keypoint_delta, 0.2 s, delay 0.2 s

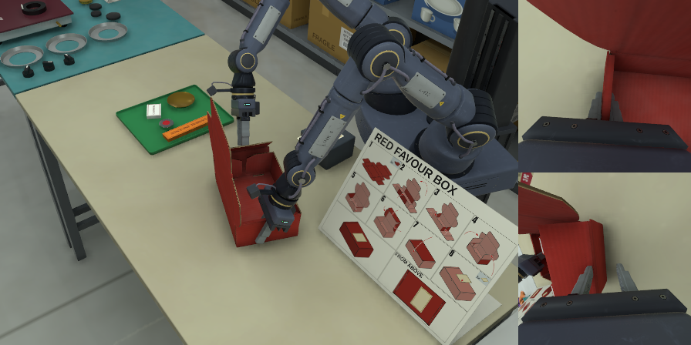R -32 968 1215, 1 84 -55, -23 53 81, 44. L 15 1030 917, -39 91 -11, -27 0 96, 9. Base. Camera 1052, 1 67 75, 100 -1 0

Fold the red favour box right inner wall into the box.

R516495456502485487502497490 L500503500499498495496498504 B500500500
